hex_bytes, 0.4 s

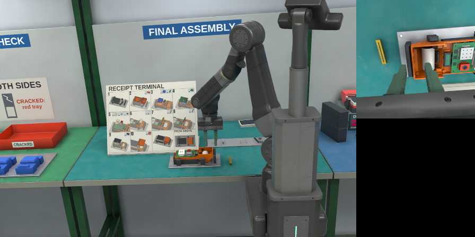R 95 744 1605, 0 100 0, -100 0 6, 31. Base. Camera 840, -3 36 93, 100 7 0

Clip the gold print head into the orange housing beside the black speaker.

8874C89488078017BAC68800800800
